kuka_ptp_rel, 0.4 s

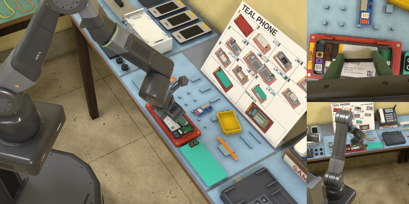R joints -16 42 92 33 30 -66, 567 152 35, 25 36 -90, 82 -57 0, 57. Torso joints 414. Base. Camera 696 -681 1087, -16 63 -76, 97 24 0

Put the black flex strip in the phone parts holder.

PTP_REL {A1 0.20, A2 -0.51, A3 -0.15, A4 -0.63, A5 1.28, A6 -0.20}
